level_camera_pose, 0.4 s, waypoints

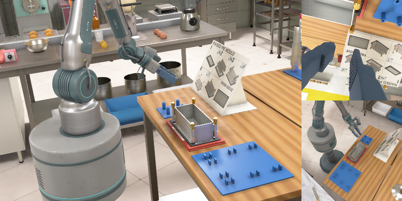R 45 612 1679, 73 66 19, -23 -3 97, 32. Camera 830, -3 39 92, 100 8 0
R511653670573566519477497597032

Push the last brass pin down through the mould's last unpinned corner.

R512652670573566519478497597032
